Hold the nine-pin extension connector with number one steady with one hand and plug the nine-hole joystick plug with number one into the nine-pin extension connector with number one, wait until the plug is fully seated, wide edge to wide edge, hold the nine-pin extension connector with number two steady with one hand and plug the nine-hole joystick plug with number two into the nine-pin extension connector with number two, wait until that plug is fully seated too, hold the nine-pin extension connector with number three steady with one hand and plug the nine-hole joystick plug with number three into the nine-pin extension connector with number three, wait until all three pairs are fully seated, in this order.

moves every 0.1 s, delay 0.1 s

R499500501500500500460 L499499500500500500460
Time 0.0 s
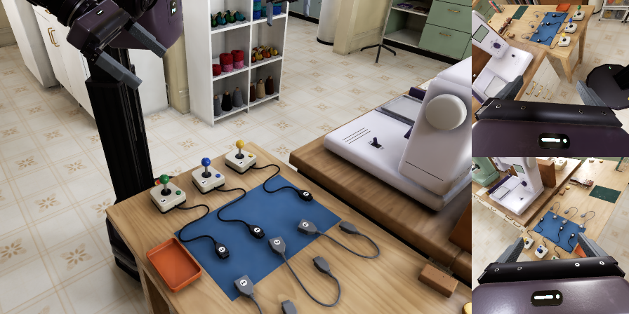C537 R464562398576564491480509402110e447473450 L541576527494568427415535539110e498545635

R503506499500501501460e501500502 L496502493499499501460
R510515495501503503460e507501500 L493505482498497502460
R517526492502506505460e520505495 L489509468497496503500
R524537489502508507460e529509491 L486513457496494504460
R527542488503509508460 L484515451495493504460
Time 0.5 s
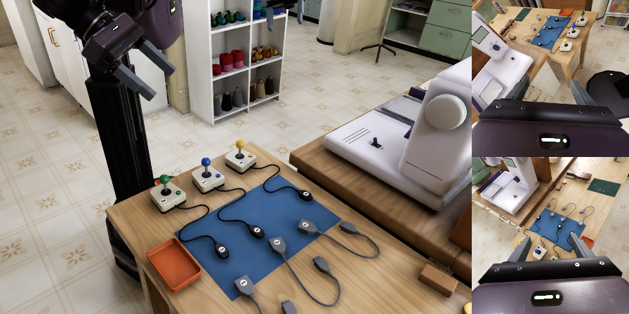C537 R470571395572568487473510404072e451474449 L538579516495565424412533534077e500547632

R527542488503509508500 L483515451494493504470
R527541488502509508500e539519492 L482515452494493504500
R526541489502509508500 L482514452495492504500
R526541489502509508500 L483514452495492505500
R527541489502509508500 L483515452494493505500
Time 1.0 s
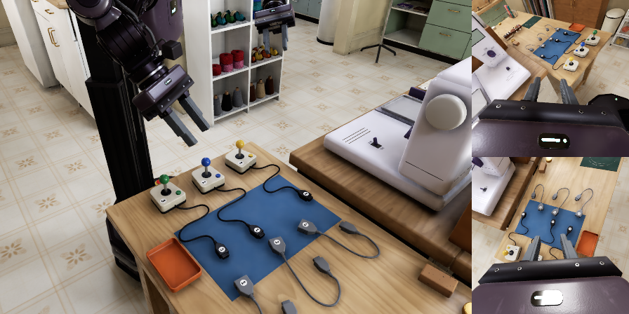C537 R486595388557580481457509410040e469483444 L529588488501557418406528518040e509557619

R528541489503509508500 L483516452494493504500
R528540490503509508500 L483515452495493504500
R527540490502509508500 L483515452495493505500
R527540489502509508500e525527498 L484515453494492505500
R527540489502509508500e522528496 L484515453494492504500
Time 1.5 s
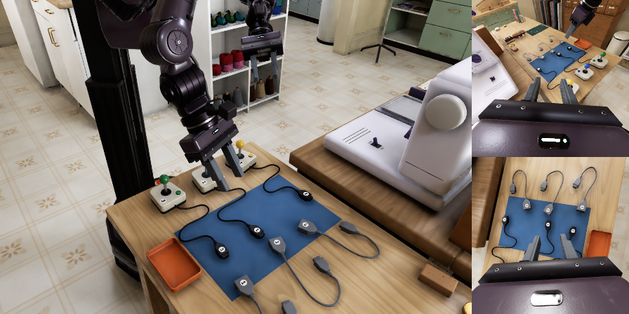C537 R502619382540589477441506419040e486497443 L521597461507549413402519503040e515570598

R527540490502509508500 L483515453495493504500
R524534491502508507500e521534499 L483515452495493504500
R519526493502506505500e522534507 L484515452495492504500
R511516497501504503500e517527508 L484516453495492504500
R503505500 L484515454494493504500
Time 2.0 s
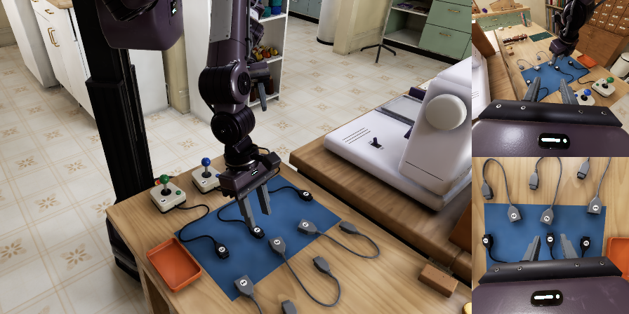C537 R515638376525594476430501429040e498514442 L512605433516542410401510487040e512581574

L485513460495494504500
R499498501 L488510468496495503500
L493506481
L498503494499498500500
hold
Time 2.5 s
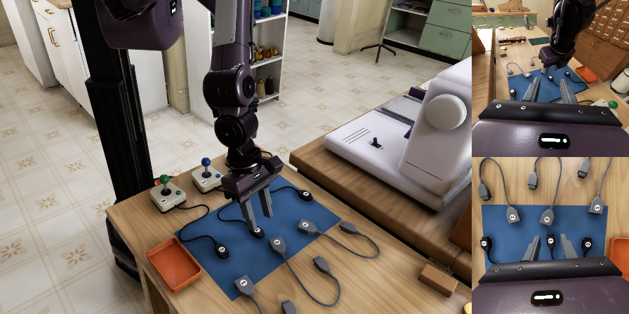C537 R516639376524594476429500429040e500516443 L507611415521537409402503478040e504587556

hold
hold
hold
R498499501
R498498501 L498498501
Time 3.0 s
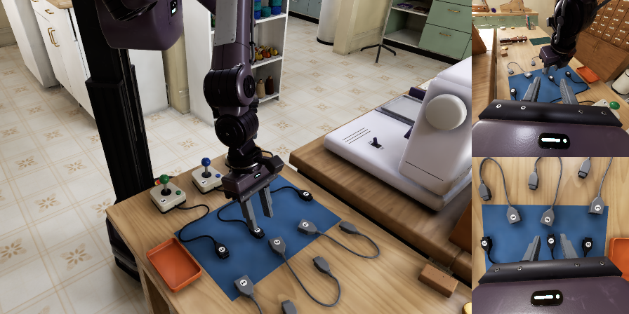C537 R516639376524594476429500429040e500516443 L507611415522536409403503478040e504587555

hold
R499498502
hold
hold
R500507500e506513501
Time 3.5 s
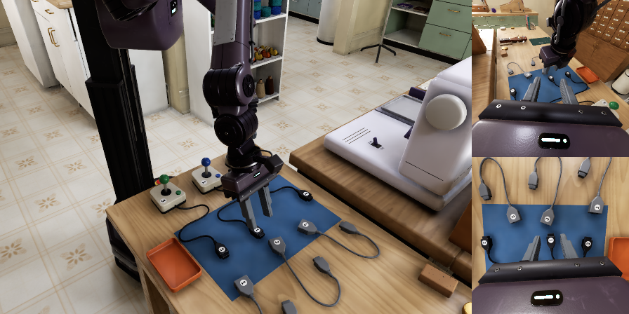C537 R516638377524594476429500429040e500516444 L506611415522536409403503478040e504587555

R501516499e511525503
R501519498e511528503
R501518499e509526503
R500513500e506520502
R499508501e504515502
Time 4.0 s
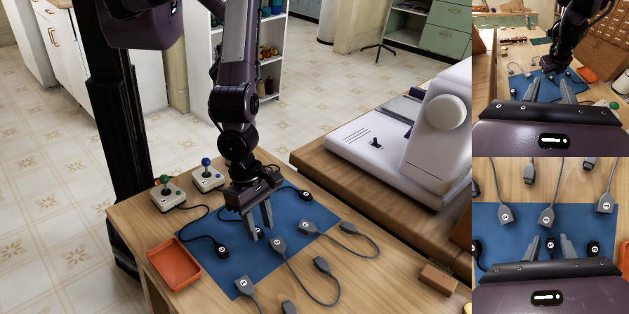C537 R516647376524594476429500429040e504527445 L507611415522536409403503478040e504587555

R499503501
hold
hold
R499499501500500500460
hold
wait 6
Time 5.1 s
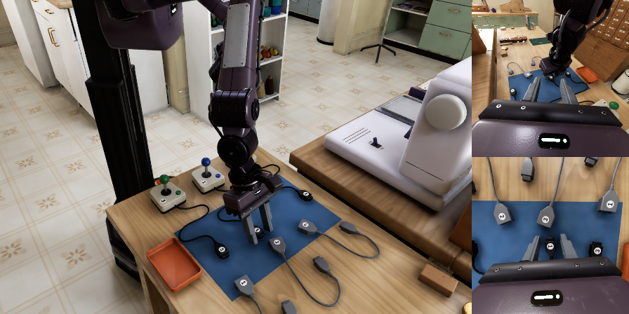C537 R516649376524594476429500429040e505530446 L506611415522536409403503478040e504587555

hold
hold
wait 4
R500498502
hold
hold
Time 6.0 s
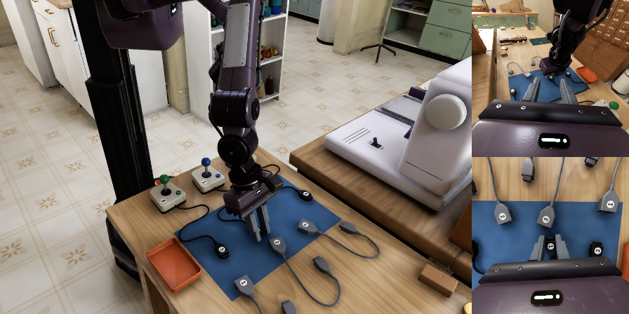C537 R517649376524594476429500429020e505530446 L506611415522536409403503478040e504587555

hold
R499489502500501501500 L500499501
R498479505501503501500 L500500502500501500500
R496474514504507502500 L500499502
R494474521507511503500
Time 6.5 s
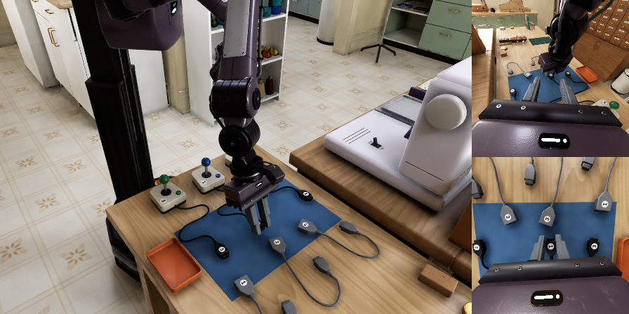C537 R516643377522595477427501432020e505527448 L507611415521536409402503478040e504587556

R493476525508513504500
R493479527509514504500
R493479528509514504500
R493479528510514504500
R493479528510514504500
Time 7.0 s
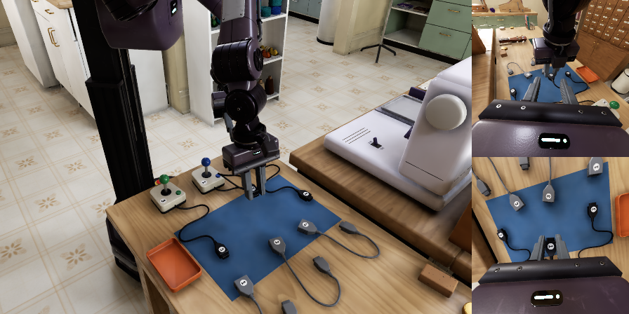C537 R513631391511599488412504453020e502513456 L507611415521536409402503478040e504587555

R493479528509514504500
R493479530508513504500
R493480530507511503500e488480508
R494484526505507502500
R494489521503503501500
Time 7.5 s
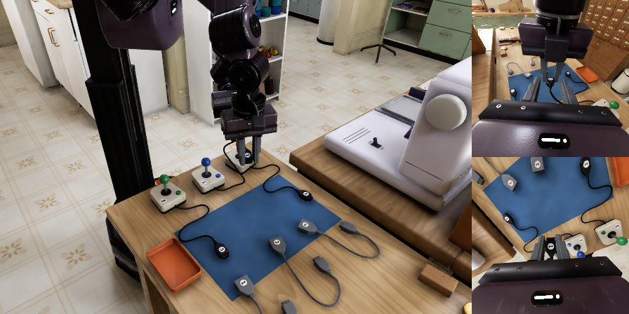C537 R509620407503600502403503476020e496501462 L507611415521536409402503478040e504587555

R496495512
hold
R500499501500500500500
hold
hold
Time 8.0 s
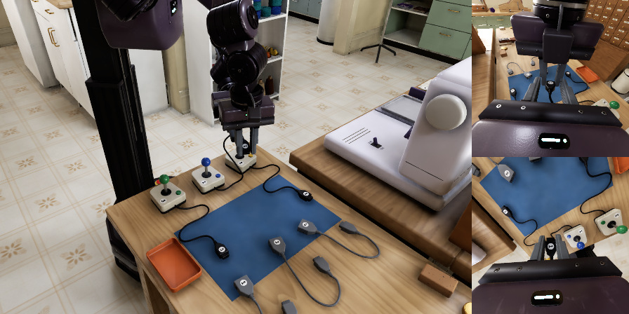C537 R508618411502600503403503478020e494498465 L507611415521536409402503478040e504587555

L499503502
L499508501
L499511500499500500500
L499512499
L499509499
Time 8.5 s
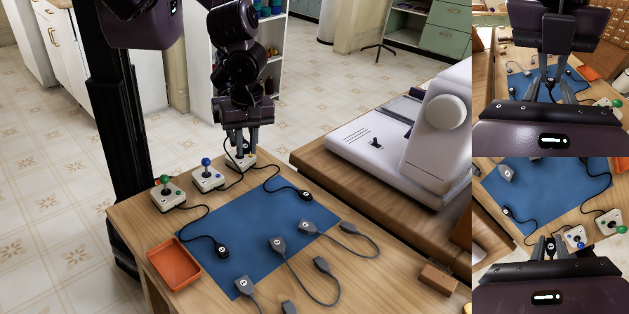C537 R508618411502600503403503478020e494498465 L507615415521536409402503478040e503588555

L499504499500500501500
hold
hold
L500499501500500499460
hold
L499499501
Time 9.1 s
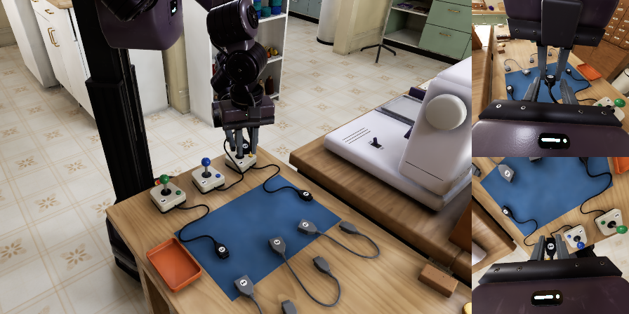C537 R508618411502600503403503478020e494498465 L507617414521536409402502479040e502588554

hold
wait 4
R499499501500500500519
hold
hold
hold
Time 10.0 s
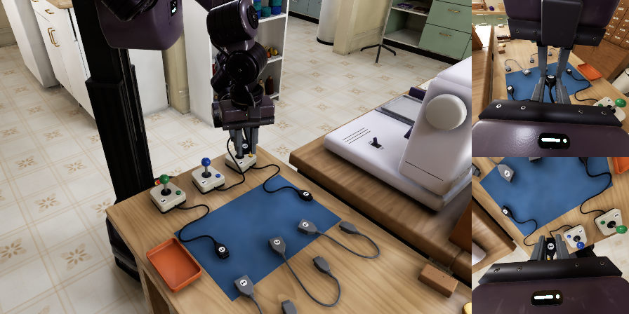C537 R508618411502600503403503478020e494498465 L507617414521536409402503478021e502588554

hold
hold
hold
hold
R502499490499500500507
R504500477
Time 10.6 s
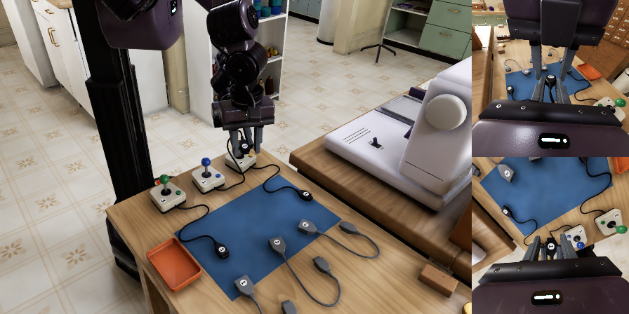C537 R508618410502600503403503478039e494498465 L507617414521536409402503479021e502588554

R502505465497498499500
R499510456495495498500
R497513453492493497500
R496515453490493497500 L499499502499499503500
R495515454490493497500 L499499502496493518500
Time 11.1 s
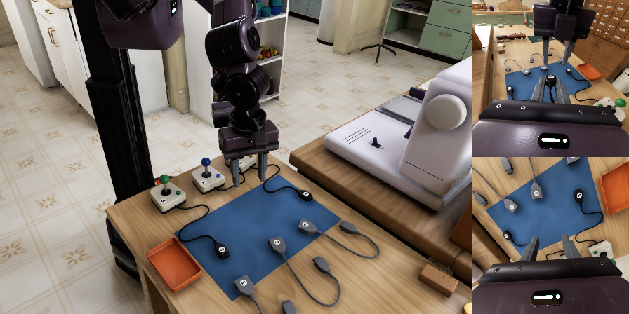C537 R509623388505600494405503470046e497506453 L507617414521536409402502478021e502588554

R494516455490492496500 L499499502492487534500
R494516454489492496500 L499499501490483542500
R495516453489492497500e498524472 L499499501490481546500e477521498
R496516453490492497500 L499499501490481548500e490508498
R496515455490493496500 L499499501489481547500e497502498
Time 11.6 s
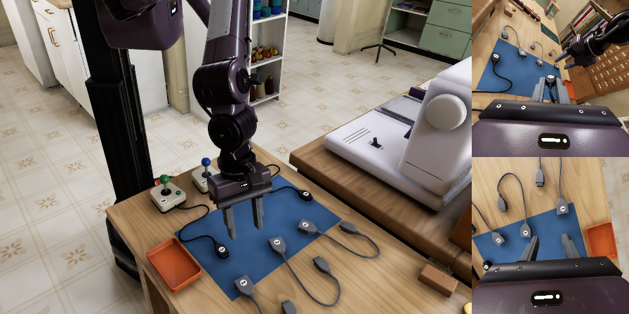C537 R507633361513596477411502455046e499518439 L507617414521536409436435459021e492599555

R496512463491494497500 L499499501489481547500e497501498
R497508474494495498500 L499499501489481548500e499500498
R498503487496497498500 L499498502489482548500e501498498
L499499502489482548500e502498498
L499499502489481548500e502497497
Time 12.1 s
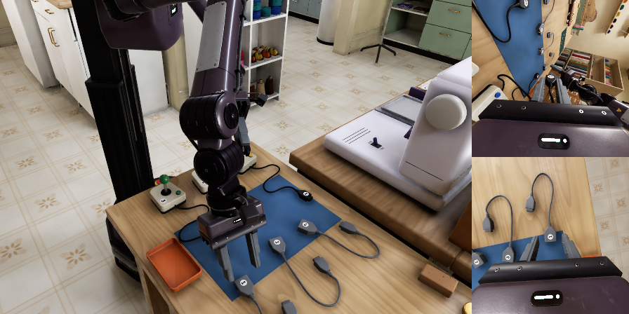C537 R506639345520593468415500447046e496528428 L507617414521536409529409471021e491600555

L499499501490481548500e502497497
L499499501490481548500e500499497
L499499501489481548500e497501497
L499499501490482545500e498500498
L499498501491485539500e501498497
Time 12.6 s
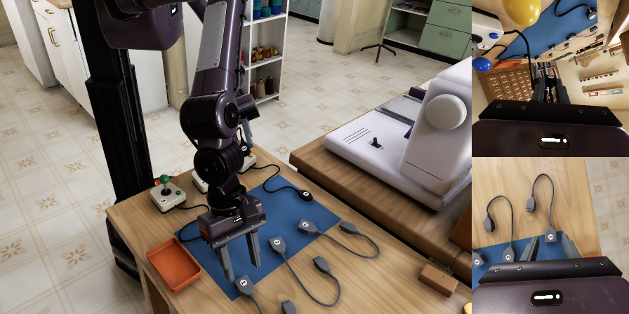C537 R506639346520593468415500447046e496528428 L507617414521536409595469510021e491600555

L500497500495491523500e504496497
L500496500
L500495500e504494496
L500495500500500499500
hold
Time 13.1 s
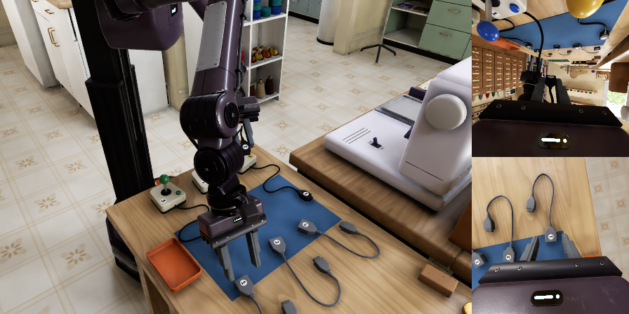C537 R506638346520593468415500447046e496528428 L507616414521536409598497522021e493598555

hold
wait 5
R500507500
R501516499
R501519499
R500517499
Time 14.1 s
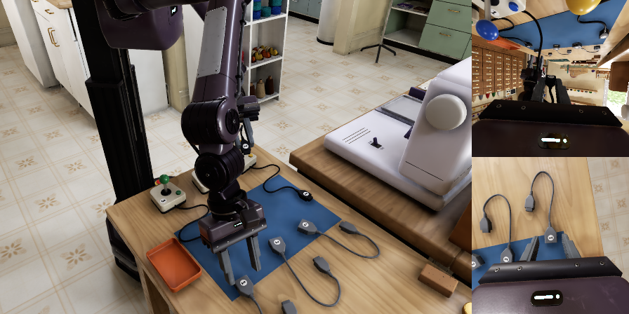C537 R506642345520593468415500447046e496531427 L507616414521536409598497522021e493598554

R500512500 L499498502
R500507501500500500500 L499498502
R499503502
hold
hold
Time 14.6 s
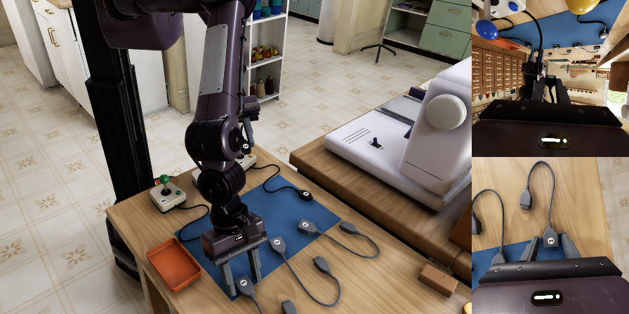C537 R507649345520593468415500447046e496536425 L508616414521536409598497522021e493598555

R499498501500500500460
R499498501500500500460
R500498501500500500460
hold
R499499501500500500466
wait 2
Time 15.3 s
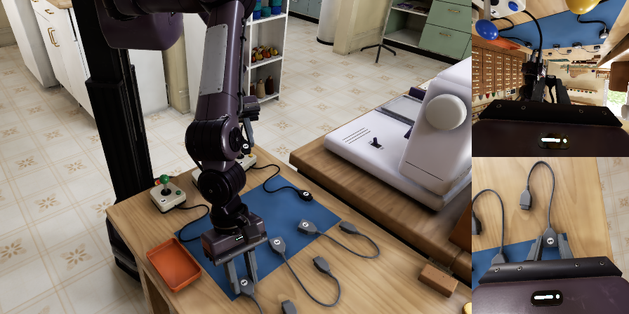C537 R507649345519593468415500447029e496536425 L508616414521536409598497522021e493598554

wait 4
R499489504500501500500
R499480509501502500500
R502476522504503501500
R503477534506505502500
R504479543508507502500
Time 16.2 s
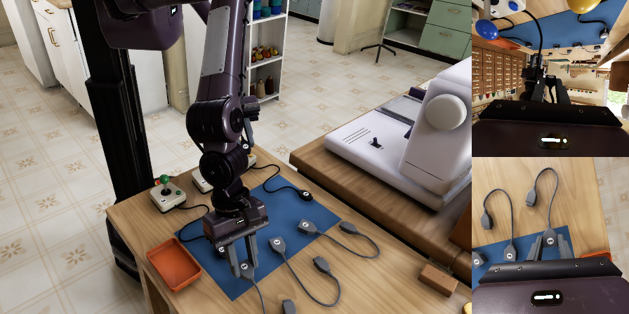C537 R507641351517594471413501451029e497530429 L507616414521536409598497522021e493598554

R503481546509508503500
R503482547509508503500
R503483548509508503500
R503483548510508503500e497477521
R504482548510508503500e495477520
